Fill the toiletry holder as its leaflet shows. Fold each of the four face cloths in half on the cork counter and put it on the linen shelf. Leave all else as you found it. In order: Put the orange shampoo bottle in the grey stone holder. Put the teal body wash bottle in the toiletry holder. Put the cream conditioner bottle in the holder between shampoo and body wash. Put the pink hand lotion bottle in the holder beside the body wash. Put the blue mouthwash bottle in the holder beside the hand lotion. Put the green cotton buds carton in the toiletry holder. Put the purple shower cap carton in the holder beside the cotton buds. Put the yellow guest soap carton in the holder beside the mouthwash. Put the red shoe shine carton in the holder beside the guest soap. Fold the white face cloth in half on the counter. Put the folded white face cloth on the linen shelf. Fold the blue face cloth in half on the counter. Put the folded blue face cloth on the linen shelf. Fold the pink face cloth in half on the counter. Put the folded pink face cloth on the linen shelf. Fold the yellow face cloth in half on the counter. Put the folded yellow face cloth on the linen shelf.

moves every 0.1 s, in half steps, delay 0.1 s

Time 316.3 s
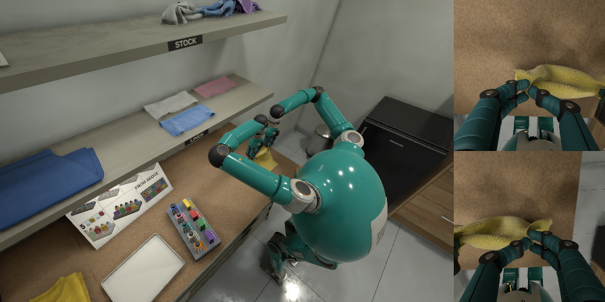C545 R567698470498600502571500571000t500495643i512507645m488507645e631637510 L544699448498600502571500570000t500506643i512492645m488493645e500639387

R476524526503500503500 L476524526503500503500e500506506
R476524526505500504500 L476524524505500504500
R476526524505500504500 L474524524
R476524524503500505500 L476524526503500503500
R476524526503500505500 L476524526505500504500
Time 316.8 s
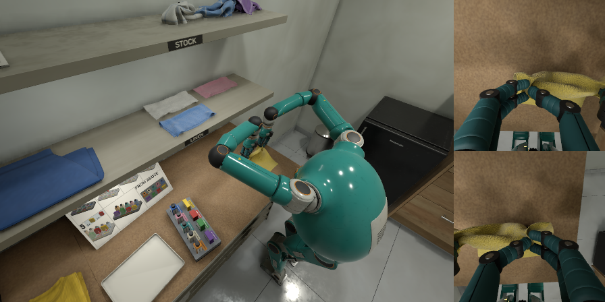C545 R560705477495600505571500571000t500495643i512507645m488507645e629641510 L538705455495600505571500570000t500506643i512492645m488493645e500642389

R476524526505500504500 L476524524505500504500m500512494
R476524524505502504500 L474524524503500503500
R474524524503500503500e488506497 L474524526503500505500
R474524526503500505500 L476526526505500506500
R476524524503500505500 L476524524
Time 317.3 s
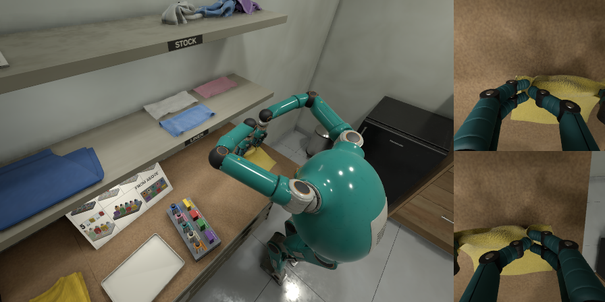C545 R553711484492599508571500570000t500495643i512507645m488507645e626644510 L531712462491599508571500570000t500506643i512492645m488493645e500647391

R482520520503500503500 L480518519503500503500
R488514513 L488514513
R494506507502500501500 L494508507
R497502503 L498502501
hold
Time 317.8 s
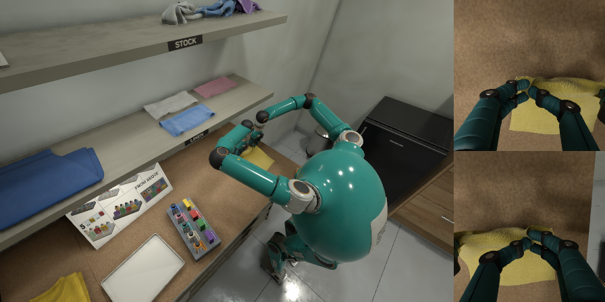C545 R550715488490599510571500570000t500495643i512507645m488507645e625646510 L528715465490599510571500570000t500506643i512492645m488493645e500649392

hold
R507498496498500499500 L507496496
R514494489497498497500 L515494490499498498500
R521492483495498496500 L523492484495498494500
R526490481495498494500 L527492479493498494500
R531496478493498494500 L530494475493498494500
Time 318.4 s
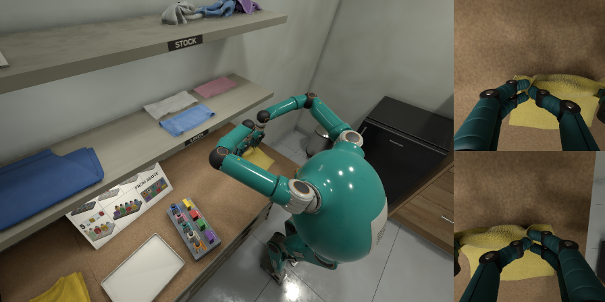C545 R554713485492599507570500571000t500495643i512507645m488507645e627645510 L531714462492599507570500571000t500506643i512492645m488493645e500648392

R532500476493500494500 L531500473493500494500
R533506474493500494500 L531506472493500494500e499494496
R533508472495500494500 L531510472495500494500
R533512472495500494500 L531512472495500494500
R533514472495500494500 L531516472495500494500
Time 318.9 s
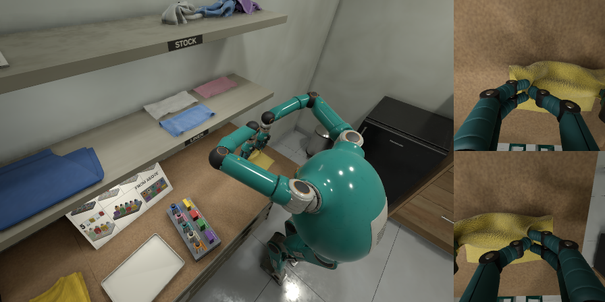C545 R563714478497600502570500571000t500495643i512507645m488507645e630645512 L540715455498600502570500571000t500506643i512492645m488493645e500648391

R528514475495500496500 L528514475497500497500
R525512478497500497500 L524512476
R523512479 L521512477499500498500
R523514479 L521514479
R523514479 L521514479
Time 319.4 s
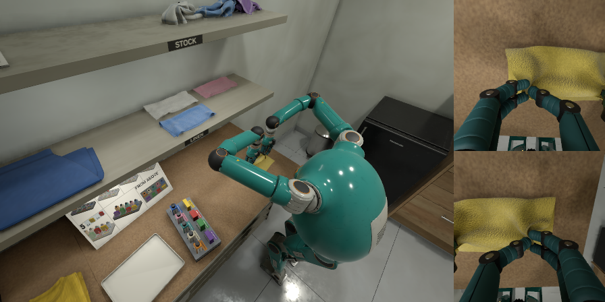C545 R570718472500600500570500571000t500495643i512507645m488507645e632647513 L547719448500600500570500571000t500506643i512492645m488493645e499650390

R520512483 L519514478
R517510486 L515510484
R512508489 L510508488
R506506493
L502502499
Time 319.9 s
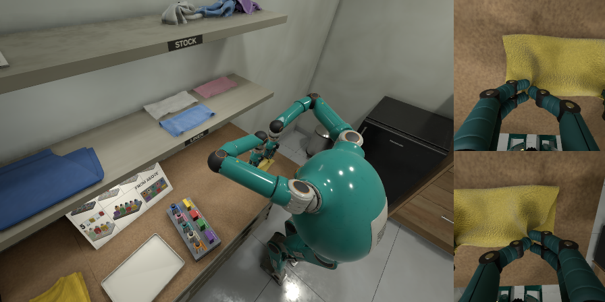C545 R574721468500600500570500571000t500495643i512507645m488507645e632648513 L551722443500600500570500571000t500506643i512492645m488493645e499651390

hold
hold
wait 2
R501498502t500514492 L496498499
R503498505t500509495i500492496m500492496 L494498498t500491495i500508496m500508496
R504498507t500498500i500501499m500501500 L493498496t500501500i500500499m500499500
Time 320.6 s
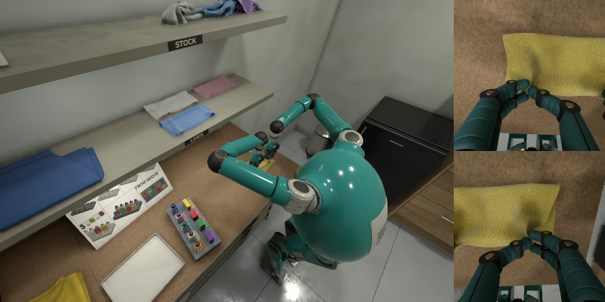C545 R575721468500600500570500571000t500495643i512507645m488507645e633648513 L551721443500600500570500571000t500506643i512492645m488493645e499651390

R504498507t500491502i500506501m500507501 L493498496t500509502i500493501m500493501
R504496507t500486503i500511502m500512502 L495498496499500502500t500513503i500489502m500489502
R503496505t500489503i500508502m500509502 L495498496t500510503i500492502m500492502
R503498505t500490501i500509501m500509501 L495498496t500509501i500491501m500491501
R503498505t500496500i500504500m500504500 L493498496t500504500i500496500m500496500
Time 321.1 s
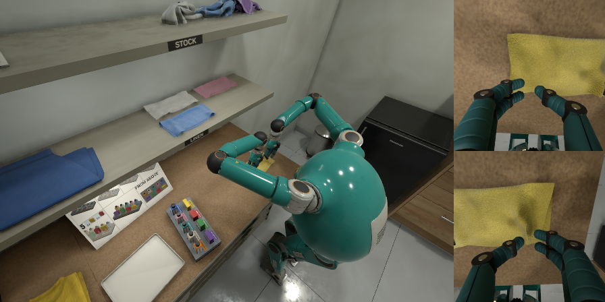C545 R576720470500600500570500571019t500481646i512517647m488517647e635648514 L549721442500600500570500571019t500519646i512483647m488483647e498650388

R502498507t500494500i500507500m500507500 L493498496t500507500i500493500m500493500
R502498507e504488499 L495498496
Re502490499
R502500501
hold
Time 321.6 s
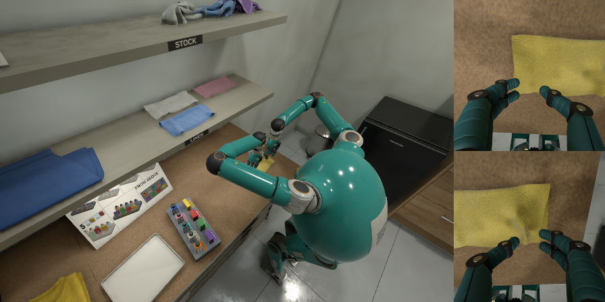C545 R576720471500600500570500571032t500475646i512524647m488524647e636646514 L548720442500600500570500571032t500526646i512476647m488476647e498650387

hold
R494500507t500499500i500501500 L494500507i500499500m500499500
R485502515t500498500i500502500m500502500 L485502515t500502500i500498500m500498500
R476506524 L477504522500498500500
R470508531502498501500t500497500i500503500m500503500 L473506530t500502500i500498500m500498500
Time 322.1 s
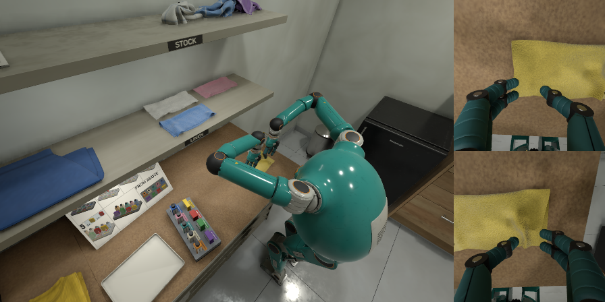C545 R573720474500600500570500571035t500474646i512525647m488525647e635647514 L545721444500600500570500572035t500527646i512474647m488474647e498651387

R469506535 L470506533
R469506535t500498500i500502500m500502500 L470508533t500502500i500498500m500498500
R470510531500498500500 L473510530500498500500e505502512
R476514526 L476514524
R484520518 L484518518
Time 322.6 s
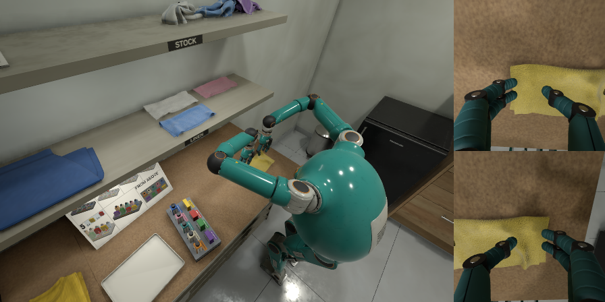C545 R566723482500600500569500573040t500471646i512528647m488528647e632650513 L537724453500600499569501572040t500529646i512472647m488472647e499652390

R491522510 L491522510
R494518507 L494518505
R494512505 L497512503499500502500
hold
R500502500 L499502502
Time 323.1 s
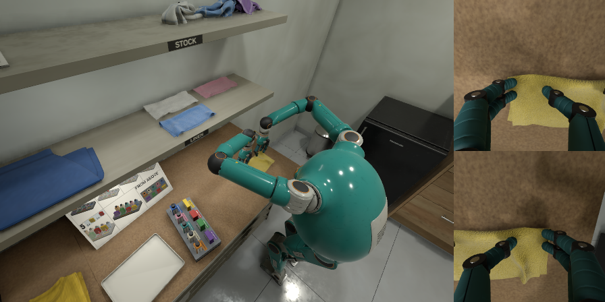C545 R564727484500600500569500573040t500471646i512528647m488528647e631653513 L536728454499600499569501572040t500529646i512472647m488472647e499654391

hold
hold
R500504500 L500504500
R500508500 L500508500
R500512500 L500512500
R500514500 L500514500
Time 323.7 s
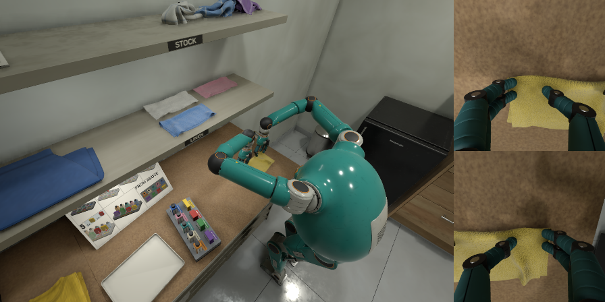C545 R564728484500600500569500573040t500471646i512528647m488528647e631653513 L536729454499600499569501572040t500529646i512472647m488472647e499655391

R500514500 L500512500
R500510500 L500510500
R500508500 L500508500
R500510500t500499500
Ri500501500 L500506500
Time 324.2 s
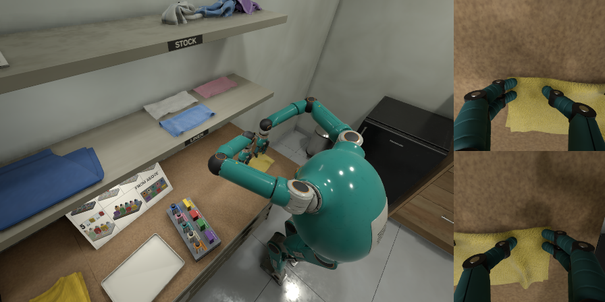C545 R564730484500600501569500573040t500471645i512528647m488528647e630654513 L536731454499600499569501572040t500529645i512472647m488472647e499656391

Lt500500499
Rt500499500i500501500 Lm500500499
hold
Rt500501500i500500499 L500506500i500501500
Rt500504499i500497499m500497499 Lt500496500i500504499m500503500
R498508499t500506499i500495500m500495499 L502506501t500494499i500506499m500505500
R499508498t500506499
R499508498i500496500 L501506502
R497508497t500504499i500496499m500495499 Lt500495499i500503499m500505499
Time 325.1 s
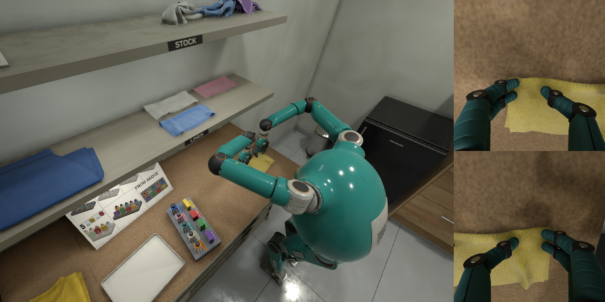C545 R564730484500600501569499573034t500475645i512527646m488527646e630654513 L536731455499600499569501572034t500526644i512477646m488473646e499657392

R497508497i500495499 L501504502
R497508497m500495500 L501504502m500505500
R497508497 L501504502i500502500m500505500
Rt500502500 L501504502t500497500
R497508497t500502500
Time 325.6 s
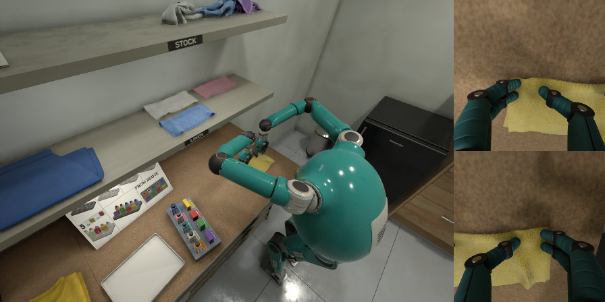C545 R563730484500600501569499573031t500477644i512524646m488526646e629654513 L537731455499600499569501572029t500523644i512479645m488475646e500657393

R497508495t500502500i500497500 L501504502t500497500i500502500m500505500
R495508494t500502500i500497500m500494499 L501504502
Rt500502500 L501504502t500497500i500502500
Rt500502500 L501506502i500502500m500505499
R497508497i500497500 L503506503t500497500i500502500m500505499
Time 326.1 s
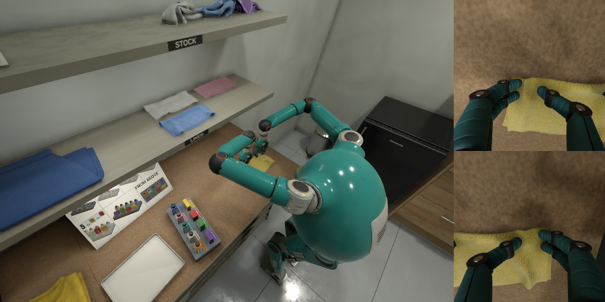C545 R563730483501600501569499573027t500480644i512522646m488525646e629655513 L537731456499600499569501572025t500521644i512481646m488477646e500657393

R495508494m500494500 Li500503499m500506499
Rt500501500 L501504502i500503500
Rt500501500 L503504503t500497500
R495508494m500493499 Lt500497499m500504499
Rt500501500i500497500 L501506502i500503500m500504500
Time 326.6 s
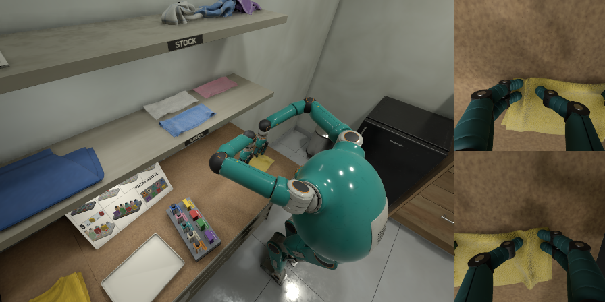C545 R562730483501600501569499573024t500482644i512521646m488525646e628655512 L538731456499600499569501572019t500518644i512483645m488481646e500657394

R495508494 L501506502
Rt500501500 L503504503
R495508494i500497499m500494499 Lt500498500m500503500
L503506505i500502500
R495508494i500496499 Li500502500m500503500
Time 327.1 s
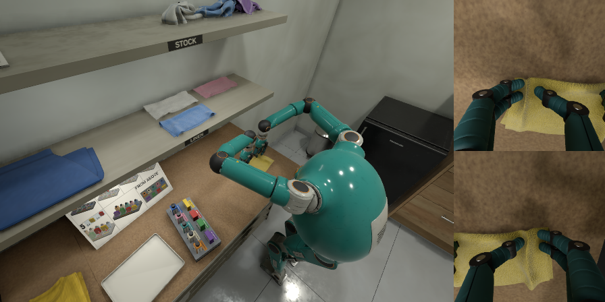C545 R562730482501600501569499572020t500484643i512520646m488522646e627655512 L538731457499600499569502572015t500516644i512484645m488483646e501657394

Rm500495500 L503504503i500503500
Lt500499500m500503500
R497506497 Lt500498500
Ri500498500m500494499 Lm500503500
Rt500500501 Li500503500
Lt500498500
Ri500498500 Lm500503499
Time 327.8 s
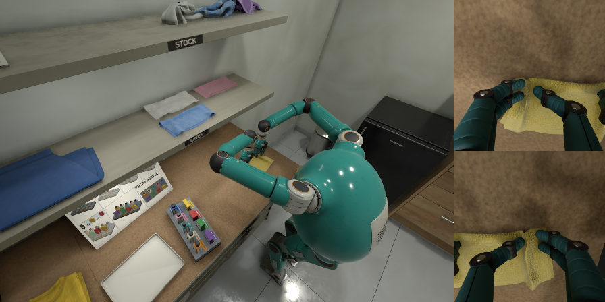C545 R561730482501600501569499573017t500485644i512518646m488520646e627655512 L538731457499600499569502572011t500514644i512486646m488485646e501657395

R499508498500500500500t500501500m500495500 Lm500504499
Ri500497500 Lt500498499i500503499
Rm500495500
Rm500494499
R497508497t500507498i500492498m500490498 Lt500493497i500507498m500507498
Rt500514494i500487495m500484495 L501504502t500486494i500512496m500512495
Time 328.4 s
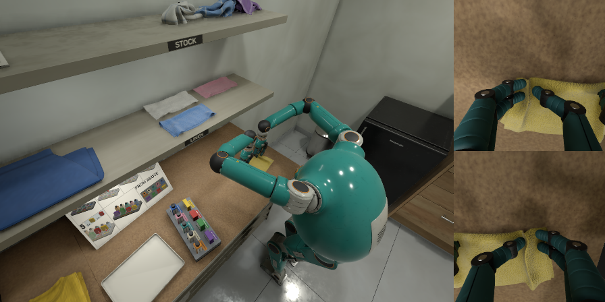C545 R561730482501600501569498573016t500485643i512517646m488520646e627655512 L538731457499600499569502572009t500513643i512487645m488486646e501657395

R497506497t500515493i500485494m500483494 L503504505t500485493i500513495m500514495
R497504497t500512494i500488495m500486495 Lt500487494i500512495
Rt500511495i500489496 L503502503i500511496m500512496
R497502497 Li500511496
Rm500489496 L503500503
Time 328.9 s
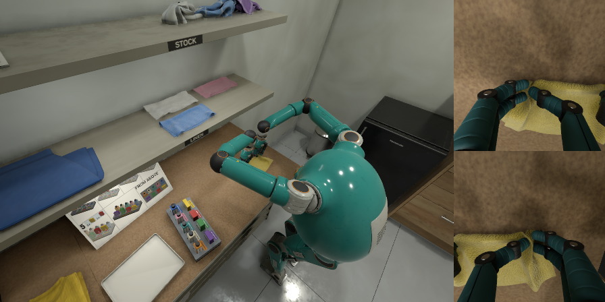C545 R561731481501600501569499573002t500492641i512512644m488511644e626655512 L539731458499600499569502572000t500507642i512491644m488490645e501657395

R499500498t500511495i500488496 Lt500488494i500512495m500512495
Rm500488496 L502500501
L500500500m500512495
Rt500512494i500488495
Rt500513494i500487495m500488495 Lt500487494
hold
R500498500 L500498500
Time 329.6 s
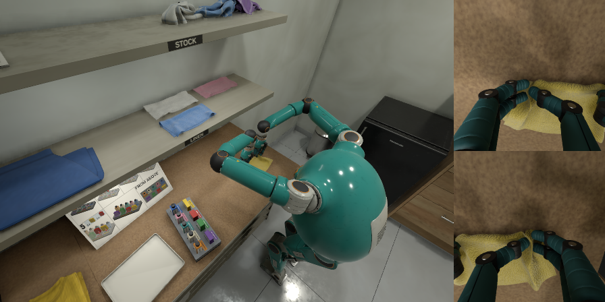C545 R561730481501600501569499573002t500492642i512511645m488511645e626655512 L539731458499600499569501572000t500507642i512492645m488491645e501657395

R501492498m500487495 L500492500i500512495m500513495
R502484499 L501482498
R503476497499502502500 L501476496501502498500t500487493
R504472495t500514493e504476499 L503474497t500486493i500513494m500513494
R506472495498502499500i500487495e504478499 L503474497
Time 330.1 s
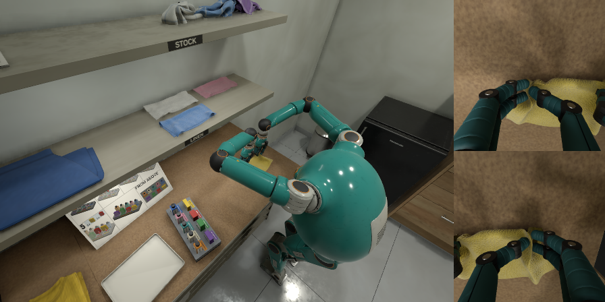C545 R561726480500600501569500572001t500492642i512511645m488510645e627651512 L539726457500600500570500572000t500507642i512492645m488492645e501655394

R506468493500502500500 L506468493502502501500
R510460488503502503500 L509460490505502504500
R513450483507500506500m500487495 L513452485507500506500e499460487
R516446480506500508500 L516444480506500508500e500456485
R519442478508500509500i500487494 L519440476508500509500
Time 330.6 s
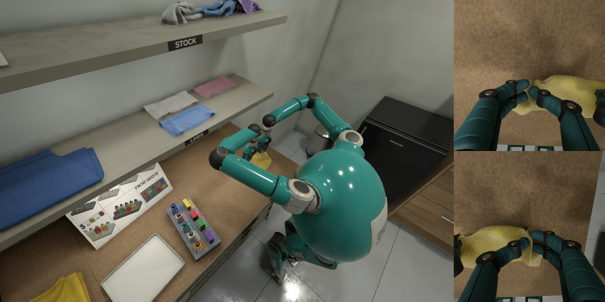C545 R564714476496600504570500571001t500492643i512511646m488510645e631644512 L542714454496600504570500571000t500507643i512492645m488492645e501646391

R519440476508500509500t500515493i500486494 L517440476508500509500
R517440476508500509500 L517440478508500509500
R516440480508500509500 L517440478508500509500
R514434481508500509500m500487494 L516434480508500509500
R512424481510500509500m500486494e513450485 L514426481509500511500
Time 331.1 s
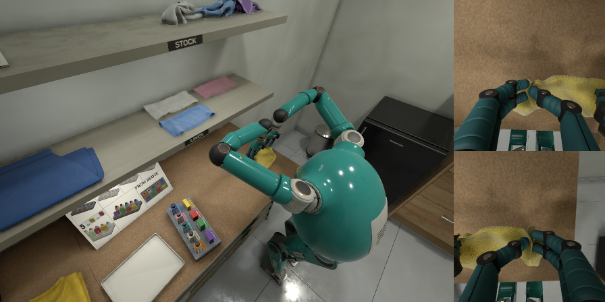C545 R569697471487598512570501571001t500492643i512511646m488510645e635634510 L547697448488598513570500571000t500507643i512492645m488492645e501636387

R509418482512500510500e514446481 L509418482509500511500e513444483
R509414484512500510500t500516492e514448481 L509414484511500512500
R506412487511502512500 L508412486511500512500
R506414487511500512500 L506416487509500511500
R503412488511500512500i500485494 L503414488511500512500
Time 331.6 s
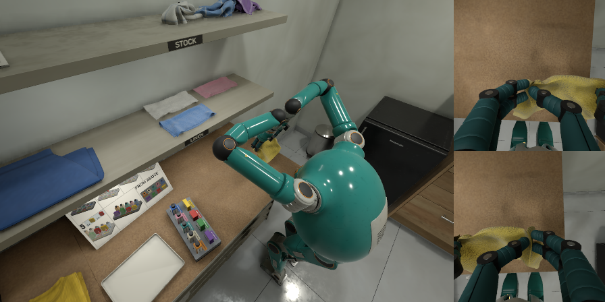C545 R571673467477595523570500571001t500492643i512511646m488509645e639620505 L549674444477595523570500571000t500507643i512492645m488492645e505623382

R503412490511500512500 L503412490511500512500
R500412494511500512500e514458475 L500412494513500512500
R497414497513500512500e514458475 L497414497513500514500e520458481
R494414500513500512500e511462476 L496414499513500514500e522458481
R494412500513500514500 L496412501513500514500
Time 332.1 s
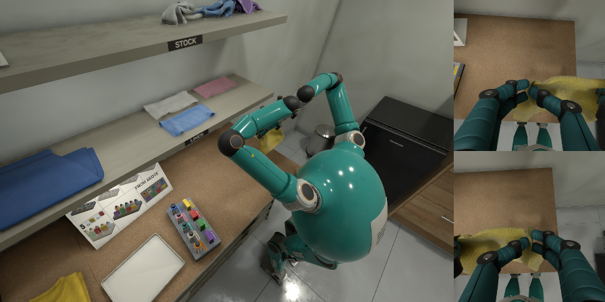C545 R570649465466588533570500571001t500492643i512510646m488509645e642609499 L548650443466588534570500571000t500507643i512492645m488492645e511611377

R494414500513500514500 L494414500513500514500
R494412500515500513500 L496414501513500514500
R494412500515500513500 L496414501513500512500
R494412500515500515500 L494412500515500513500
R488418507515500515500e509474476 L488418507515500515500e521474485
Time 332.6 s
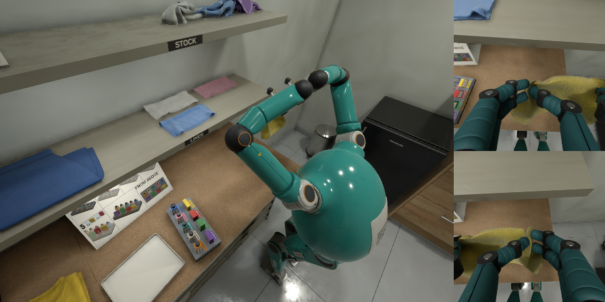C545 R569625466456578544570500572001t500492643i512510646m488509645e644602492 L547626443456578544570500571000t500507643i512492645m488492645e516604374

R480426517515502515500 L480424517514500517500
R471434527514500517500 L472434525514500517500
R463442535516500517500 L463444533516500515500
R465454534515500515500 L465456534515500513500
R474466526511500512500 L474466526511500512500
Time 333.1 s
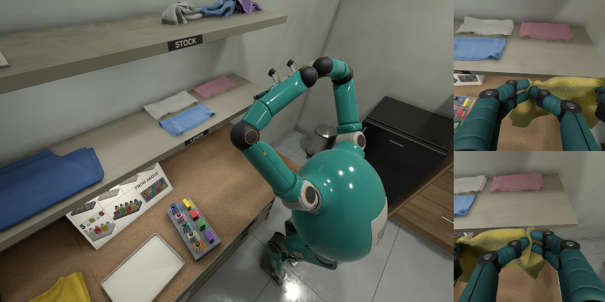C545 R561608473446565553570500571000t500492643i512510646m488509645e643598489 L539608450446565553570500571000t500507643i512492645m488492645e519601373

R485480515 L485478515506500508500
R494492507503500503500m500487494 L494492507503500503500
hold
hold
L500500500
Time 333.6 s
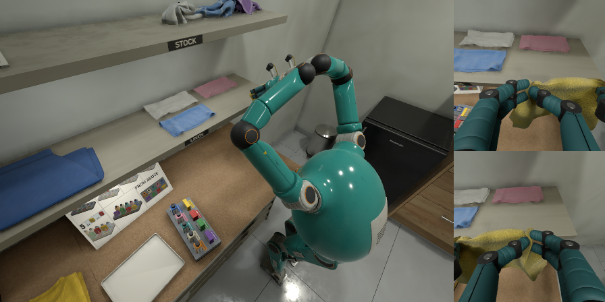C545 R559605475444562555570500571000t500492643i512509646m488508645e643598489 L537605452444562555570500571000t500507643i512492645m488492645e519601373

hold
hold
hold
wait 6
R494506507 L494506507
R485512515501500502500 L485512515501500502500
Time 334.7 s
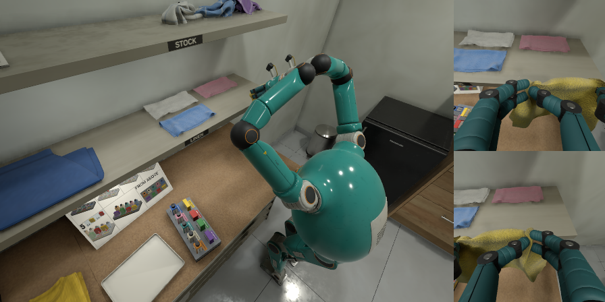C545 R559605475444562555570500571000t500492643i512509646m488508645e643599489 L537605452444562555570500571000t500507643i512492645m488492645e519601374

R476518524 L474518526503500503500
R470522531501500502500 L470522531
R468526532503500503500 L468524532503500503500
R470526533503500503500 L468524532
R471524529503500503500e495512509 L470526531503500503500
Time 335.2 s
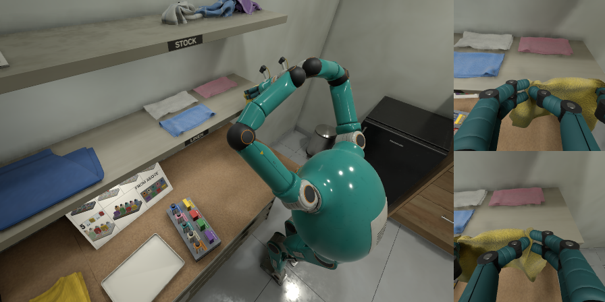C545 R551611482443559557570500571000t500492643i512509646m488508645e640603493 L529611460442559557570500571000t500507643i512492645m488492645e515605376

R473524530503500503500 L473526530e489514503
R473524528503500503500 L473526528503500503500
R473526528503500503500 L473522528
R473528528503500503500 L473526528503502503500
R473526528 L473524528
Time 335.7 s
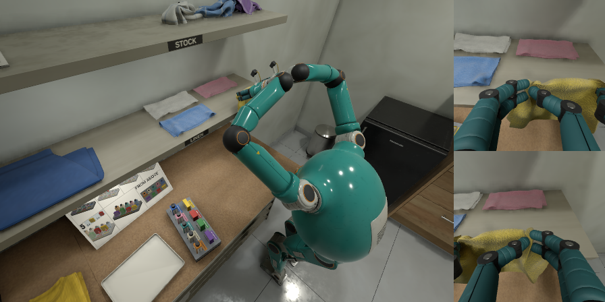C545 R544617490441556558570500571000t500492643i512508646m488508645e638607495 L522618468441556558570500571000t500507643i512492645m488492645e512610377

R474524526501500502500 L474524526503500503500
R474520526 L474520526
R476518524501500502500 L476520524
R477516522 L477516522502500501500
R479516523 L477516522
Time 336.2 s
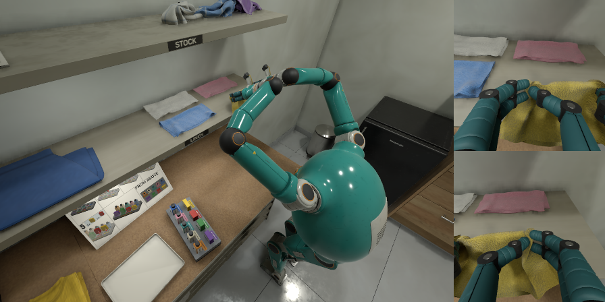C545 R537623497440554559570500571000t500492643i512508646m488508645e635611498 L515624475441554559571500571000t500507643i512492645m488492645e510614380

R479516523502500501500 L477514522
R477516522 L476516524
R476514524 L478516525
R477514522 L479514523501500502500
R479516523501500502500 L477514521
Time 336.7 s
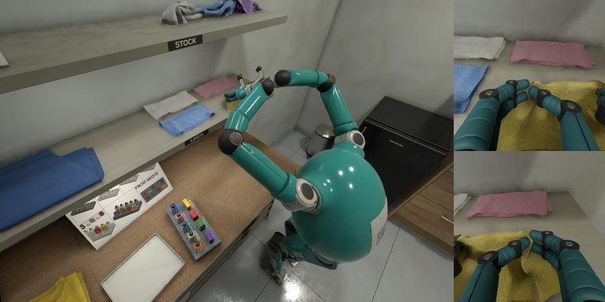C545 R530627503440554560570500571000t500492643i512508646m488508645e631614499 L509628481440554560571500571000t500507643i512492645m488492645e509617383

R482512518 L480512517
R488508513 L488508513
R492504506 L494504507
R498502501
hold
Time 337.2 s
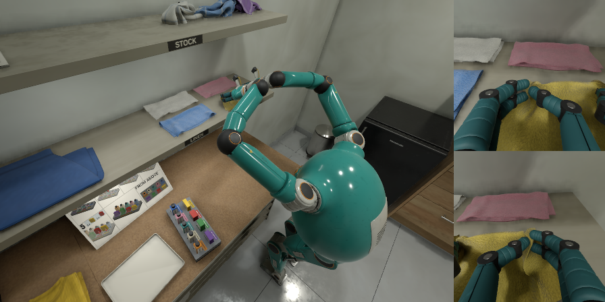C545 R527629507440553560570500571000t500492643i512508646m488508645e630616499 L505630485440553560571500571000t500507643i512492645m488492645e508619384

L500500500
hold
R498502501 L499502502
R497502503 L497504503
R494506505 L494506507
R494508507 L494506507e502498501
R493508508 L494506507
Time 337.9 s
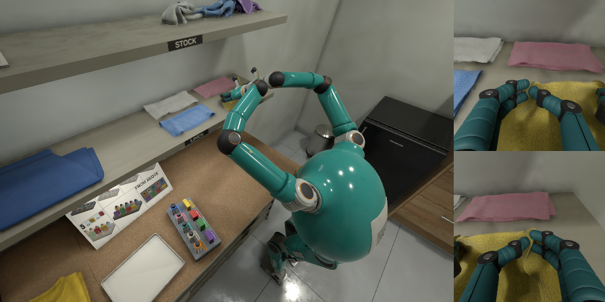C545 R526630508440553560570500571000t500492643i512508646m488508645e629617499 L504631486440553560571500571000t500507643i512492645m488492645e509619385

R496506507t500514493i500489495m500489495 L494504505t500487494i500512495m500511495
R498504506t500511495i500491496m500492497 L495506503t500490495i500510496m500509496
R501502504t500509496i500493497m500493498 L496504501t500491496i500509497
R503502505t500506498i500495498m500496499 L494502498t500495498i500506498m500506498
R503502505t500498500i500502500m500502500 L495502496t500503501i500498500m500499500
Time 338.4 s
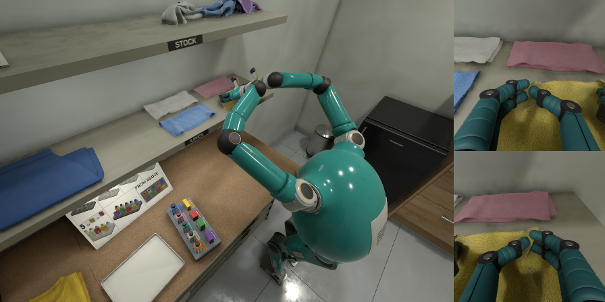C545 R526631509440553560570500571000t500492644i512508646m488508645e630617500 L503632486440553560571500571000t500507643i512492646m488492645e508619384

R503502505t500493502i500506501m500506501 L495502496t500508502i500493501m500494501
R503502505t500492502i500507501m500507502 Lt500508502i500492501m500493501
Rt500491502i500507501m500510502 L496500499t500509502i500492501m500490502
R503500505t500495500m500510501 L497500497t500505501m500491502
R503502505t500496500i500504500m500511501 L495500496t500504500i500496500m500490501
